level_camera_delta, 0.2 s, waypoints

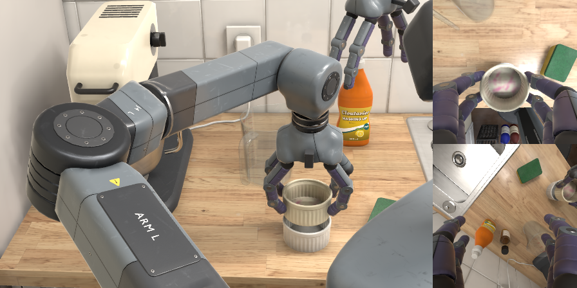R 280 517 1160, 0 100 0, -77 0 -64, 151, tips 22 -87 176, 22 87 176, -22 87 176, -22 -87 176. L 134 679 940, 2 98 17, 99 0 -13, 71, tips 23 44 176, 22 -46 176, -22 -45 176, -22 44 175. Camera 774, -2 51 86, 100 5 0

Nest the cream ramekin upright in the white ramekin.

R500500500 L500504499500500500485t500484497i500523496m500524496r500477495
